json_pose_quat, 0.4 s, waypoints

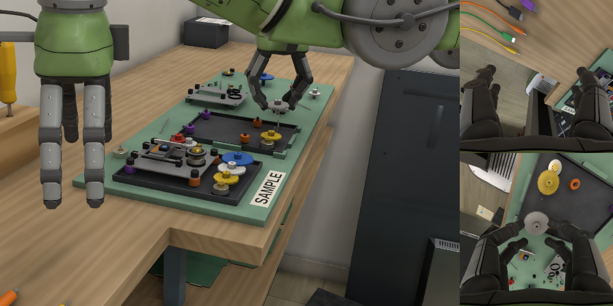R 385 -110 72, 0 -1 -100, 87 50 -1, 34, tips 18 -24 147, 18 25 147, -18 22 146, -18 -23 146. L 434 404 143, 0 0 -100, 51 -86 0, 126, tips 18 74 147, 18 -74 147, -18 -74 147, -18 74 147. Base. Camera 120 814 374, 32 -86 -40, -92 -38 6
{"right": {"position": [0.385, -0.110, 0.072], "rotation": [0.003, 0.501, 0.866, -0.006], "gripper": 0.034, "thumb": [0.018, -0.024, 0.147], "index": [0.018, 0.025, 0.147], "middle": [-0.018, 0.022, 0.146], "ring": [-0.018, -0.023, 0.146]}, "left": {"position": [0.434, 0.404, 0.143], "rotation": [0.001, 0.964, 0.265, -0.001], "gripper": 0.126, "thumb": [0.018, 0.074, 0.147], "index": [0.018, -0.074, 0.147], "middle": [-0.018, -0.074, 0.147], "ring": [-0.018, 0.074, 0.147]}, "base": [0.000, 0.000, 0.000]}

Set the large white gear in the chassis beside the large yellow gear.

{"right": {"position": [0.377, -0.074, 0.066], "rotation": [0.000, 0.501, 0.866, -0.002], "gripper": 0.018, "thumb": [0.018, -0.022, 0.146], "index": [0.018, 0.022, 0.146]}}
